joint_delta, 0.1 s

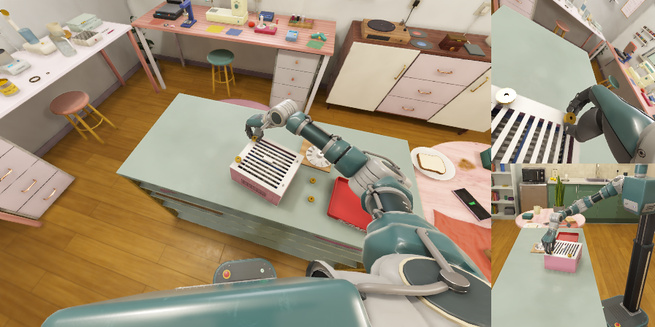R joints 47 35 -56 83 58 -54 -4, 620 -88 137, 1 1 -100, 76 65 1, 19, tips 15 27 124, 23 60 125, 7 61 125, -10 43 56, -22 42 51. Torso joints 822. Base. Head -5 58. Camera 123 -10 728, 53 -4 -85, -9 -100 0

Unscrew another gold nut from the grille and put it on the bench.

R501499500495508501487485t498510497i499496499m500494498r500500500l500500500 B500500500 E501499
